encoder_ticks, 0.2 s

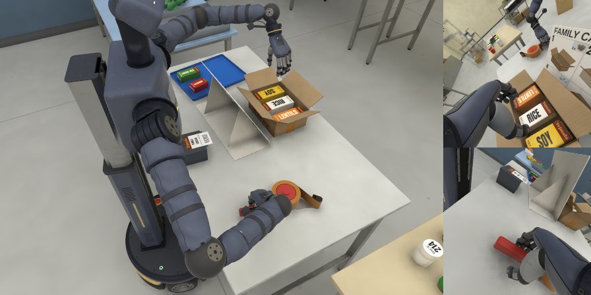R joints 30 68 -60 105 102 -58 -73, 352 -262 26, -9 0 -100, -6 100 0, 41, tips 15 19 124, 21 75 126, 4 75 125, -12 76 122, -27 78 109. L joints 80 55 -73 82 112 -76 -52, 562 268 264, -3 1 -100, -24 97 2, 64, tips 15 -7 124, 21 -86 125, 4 -86 125, -13 -86 122, -28 -89 109. Torso joints 709. Base. Camera 155 -809 1024, 10 66 -75, 98 -18 -3
2391,2817,1364,3248,3211,1384,1219,41,15,19,124,21,75,126,4,75,125,-12,76,122,-27,78,109,2955,2678,1222,2984,3319,1184,1459,64,15,-7,124,21,-86,125,4,-86,125,-13,-86,122,-28,-89,109,709,0,0,2048

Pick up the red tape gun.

2383,2809,1361,3236,3205,1393,1209,41,15,18,124,21,75,125,4,75,125,-12,76,122,-27,78,109,2955,2678,1222,2984,3319,1184,1459,63,15,-7,124,21,-87,125,4,-87,125,-13,-86,122,-28,-89,109,709,0,0,2048
